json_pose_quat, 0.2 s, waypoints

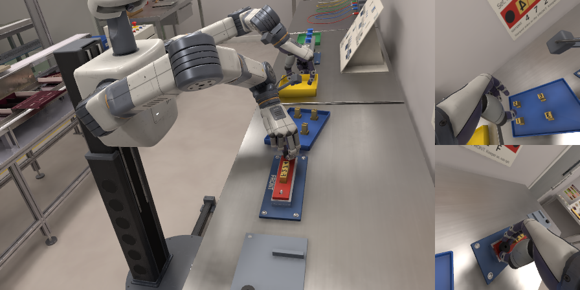R 523 -83 57, 3 -1 -100, 55 -83 3, 20, tips 15 28 124, 24 63 125, 7 64 125, -10 43 56, -22 42 51. L 541 177 161, 0 0 -100, -100 1 0, 22, tips 15 -21 124, 15 -73 125, 6 -43 74, -10 -40 66, -21 -39 60. Base. Camera 639 -942 612, -30 81 -51, 95 27 -14
{"right": {"position": [0.523, -0.083, 0.057], "rotation": [0.009, 0.957, 0.290, 0.014], "gripper": 0.020, "thumb": [0.015, 0.028, 0.124], "index": [0.024, 0.063, 0.125], "middle": [0.007, 0.064, 0.125], "ring": [-0.010, 0.043, 0.056], "little": [-0.022, 0.042, 0.051]}, "left": {"position": [0.541, 0.177, 0.161], "rotation": [0.002, -0.705, 0.709, 0.001], "gripper": 0.022, "thumb": [0.015, -0.021, 0.124], "index": [0.015, -0.073, 0.125], "middle": [0.006, -0.043, 0.074], "ring": [-0.010, -0.040, 0.066], "little": [-0.021, -0.039, 0.060]}, "base": [0.000, 0.000, 0.000]}

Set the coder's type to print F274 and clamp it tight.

{"right": {"rotation": [0.010, 0.957, 0.291, 0.011], "gripper": 0.017, "little": [-0.021, 0.041, 0.051]}, "left": {"thumb": [0.015, -0.020, 0.124], "middle": [0.006, -0.043, 0.073], "little": [-0.022, -0.039, 0.059]}}
